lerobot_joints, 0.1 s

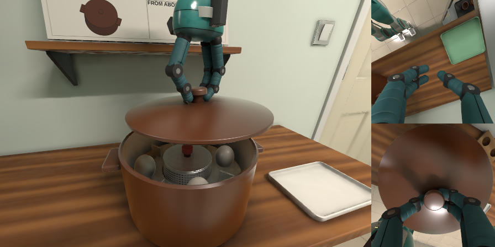R joints 91 50 -63 99 94 -97 133, 457 -108 225, 1 1 -100, 45 -90 0, 20, tips 0 -21 144, 12 18 145, -12 15 145. L joints 72 87 -54 117 -81 91 110, 390 323 207, 0 -1 -100, 47 88 -1, 16, tips 0 17 146, 12 -16 147, -12 -16 146. Torso joints 482. Base. Head -14 22. Camera 199 -22 275, 90 -23 -37, -24 -97 0
{"right_j1.pos": 91.3, "right_j2.pos": 49.5, "right_j3.pos": -63.2, "right_j4.pos": 99.1, "right_j5.pos": 93.7, "right_j6.pos": -97.3, "right_j7.pos": 132.7, "right_grip.pos": 16, "right_thumb_x.pos": 0.0, "right_thumb_y.pos": -20.6, "right_thumb_z.pos": 144.0, "right_index_x.pos": 11.5, "right_index_y.pos": 17.5, "right_index_z.pos": 145.4, "right_middle_x.pos": -11.5, "right_middle_y.pos": 15.5, "right_middle_z.pos": 144.9, "left_j1.pos": 72.1, "left_j2.pos": 86.7, "left_j3.pos": -54.5, "left_j4.pos": 116.9, "left_j5.pos": -81.0, "left_j6.pos": 90.8, "left_j7.pos": 110.3, "left_grip.pos": 12, "left_thumb_x.pos": 0.0, "left_thumb_y.pos": 17.0, "left_thumb_z.pos": 145.5, "left_index_x.pos": 11.5, "left_index_y.pos": -15.8, "left_index_z.pos": 146.6, "left_middle_x.pos": -11.5, "left_middle_y.pos": -15.8, "left_middle_z.pos": 146.4, "t1.pos": 482.1, "forward.pos": 0.0, "left.pos": 0.0, "turn_left.pos": 0.0, "pan.pos": -14.1, "tilt.pos": 21.9}

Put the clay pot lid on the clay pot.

{"right_j1.pos": 91.6, "right_j2.pos": 47.3, "right_j3.pos": -63.7, "right_j4.pos": 98.8, "right_j5.pos": 93.3, "right_j6.pos": -96.7, "right_j7.pos": 134.6, "right_grip.pos": 4, "right_thumb_x.pos": 0.0, "right_thumb_y.pos": 8.6, "right_thumb_z.pos": 129.1, "right_index_x.pos": 11.5, "right_index_y.pos": -6.6, "right_index_z.pos": 134.9, "right_middle_x.pos": -11.5, "right_middle_y.pos": -6.2, "right_middle_z.pos": 135.0, "left_j1.pos": 72.0, "left_j2.pos": 86.7, "left_j3.pos": -54.5, "left_j4.pos": 116.9, "left_j5.pos": -81.1, "left_j6.pos": 90.8, "left_j7.pos": 110.4, "left_grip.pos": 12, "left_thumb_x.pos": 0.0, "left_thumb_y.pos": 16.6, "left_thumb_z.pos": 145.8, "left_index_x.pos": 11.5, "left_index_y.pos": -15.9, "left_index_z.pos": 146.6, "left_middle_x.pos": -11.5, "left_middle_y.pos": -15.4, "left_middle_z.pos": 146.4, "t1.pos": 482.5, "forward.pos": 0.1, "left.pos": 0.0, "turn_left.pos": 0.0, "pan.pos": -14.0, "tilt.pos": 21.9}
